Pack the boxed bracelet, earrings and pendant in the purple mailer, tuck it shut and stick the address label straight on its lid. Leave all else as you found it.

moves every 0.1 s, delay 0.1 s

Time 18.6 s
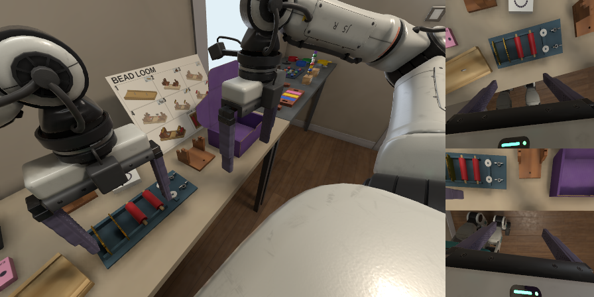C539 R514570329500600500569500573128e587522334 L458582294500600500569500573128e410529238 E454539

hold
R500498500 L500498500
R500493500e500493500 L500493500e500493500
R500486500e500486500 L500486500e500486500
R500481500e500481500 L500481500e500481500
R500476500e499478500 L500476500e500478500
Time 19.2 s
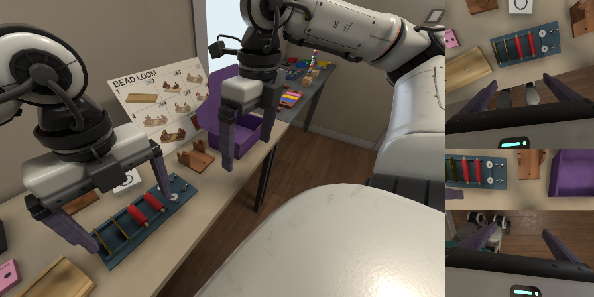C539 R514570329500600500569500573128e587523334 L458581294500600500569500573128e410530238 E454539

R500474500e499476500 L500474500e501476500
R500477500e500478500 L500477500e500478500
R500479500e500479500 L500479500e500479500
R500479500e500479500 L500479500e500479500
R500479500e500479500 L500479500e500479500
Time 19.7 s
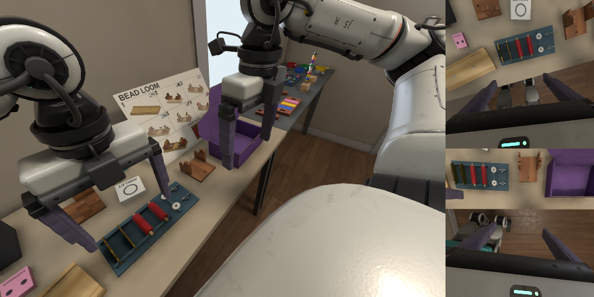C539 R514568329500600500569500573128e586521334 L458580293500600500569500573128e410528238 E454539

R500480500e500479500 L500480500e500479500
R500480500e500479500 L500480500e500479500
R500479500e500479500 L500479500e500479500
R500479500e500479500 L500479500e500479500
R500480500e500479500 L500480500e500479500
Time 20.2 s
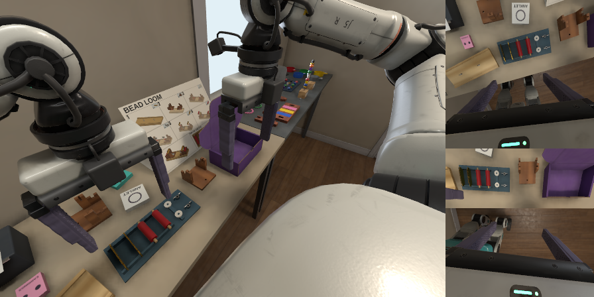C539 R514568329500600500569500573128e586521334 L458580293500600500569500573128e410528238 E454539

R500482500e500480500 L500482500e500480500
R500486500e501483500 L500486500e499483500
R500493500e501490500 L500493500
R500498500
hold
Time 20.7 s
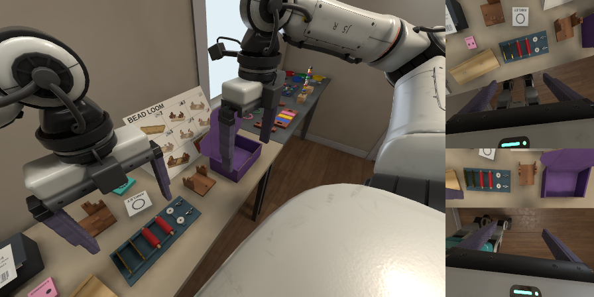C539 R514571329500600500568500573128e587522334 L458582294500600500569500573128e410529238 E454539

hold
hold
L500499500
E509503
E533509
E566518
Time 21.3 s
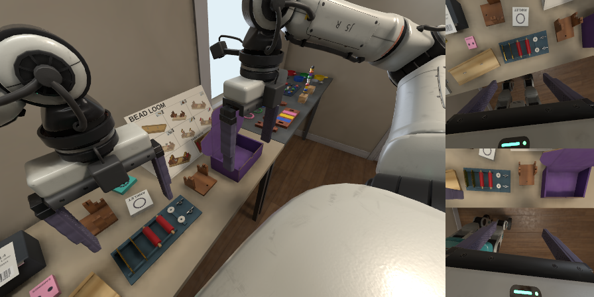C540 R516570328500600500570500572128e589522332 L460581294500600500570500571128e410529240 E455540

E599527
E623535
E635538
E631537
E613531
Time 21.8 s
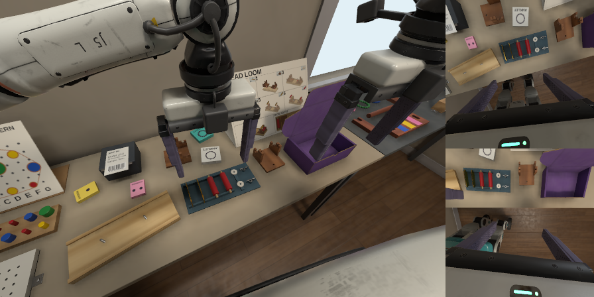C550 R572567301500600500599500515128e632518261 L506578308500600500599500515128e434525294 E492550

E582523
hold
hold
hold
hold
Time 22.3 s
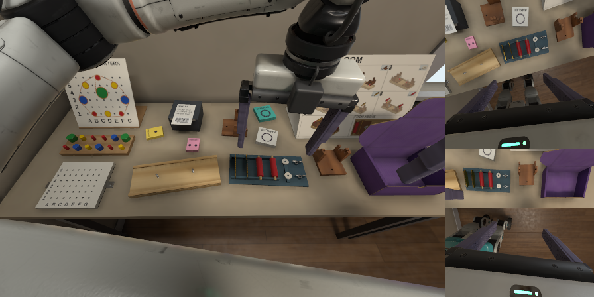C555 R588565279500600500599500487128e635517223 L527577304500600500599500487128e454524311 E508555

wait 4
L501500499499500499500
L503501497498499498500
L505502493496498497500e497502501
L507503490494497496500e496501501
L509503487493497494500e495500501
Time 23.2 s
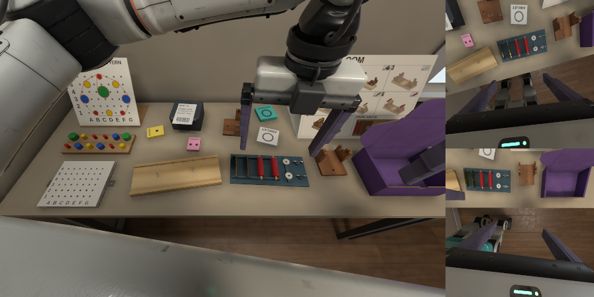C555 R588565279500600500599500487128e635517223 L528577303503600497599497488128e453525311 E508555

L512503484491496493500e494501501
L514501482489494492500e491505502
L517499480486493490500e491504502
L519497477484491489500e489504502
L520494476483489489500e489505502
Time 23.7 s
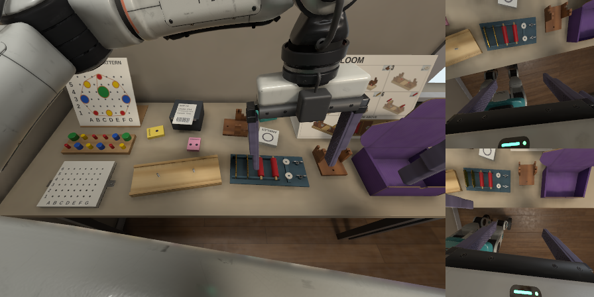C555 R588565279500600500599500487128e635517223 L537578293520595477598480502128e448526312 E508555

L522490477481488488500e488506502
L524485478478486487500e484507502
L525480481476484487500e484509502
L526475487475482488500e484508501
L527470493473479488500e483509501
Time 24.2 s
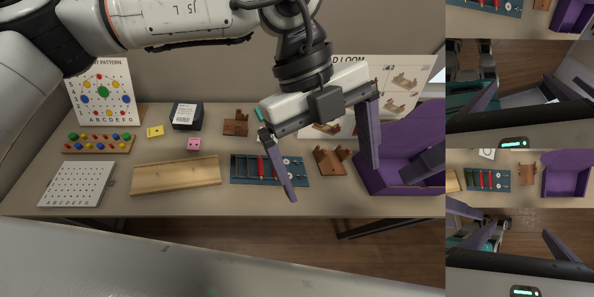C555 R588565279500600500599500487128e635517223 L549570281550573453586466538128e441530313 E508555

L526466501471477489500e483511501
L524464511469476489500e481509500
L523465523468474490500e479509499
L520466537467471491500e479509498
L514470548466469491500e480512498
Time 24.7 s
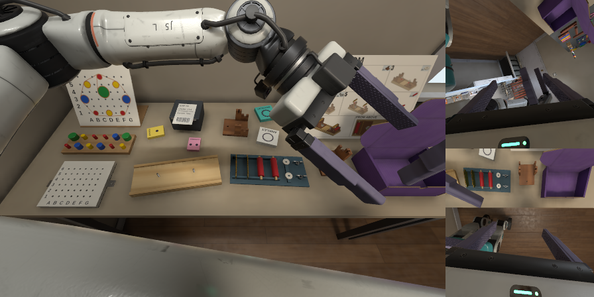C555 R588565279500600500599500487128e635517223 L563551287583532455551488585128e430534313 E508555

L507478560465468492500e478513498
L499488570464467494500e479510497
L490502579463465495500
L479513583464463496500
L467527583465463498500e479507494
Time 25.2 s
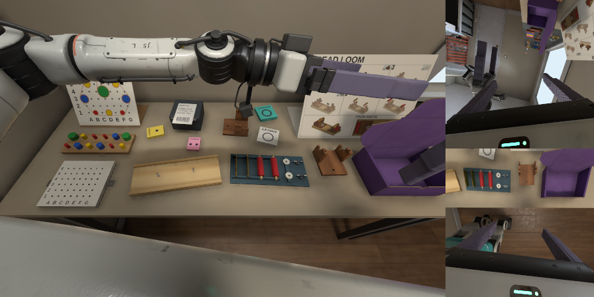C555 R588565279500600500599500487128e635517223 L562545324600505504494548588128e419539310 E508555

L455541580465462500500e479508493
L443554574465461501500
L432564563466461503500
L421572551467460504500
L412574537468460506500
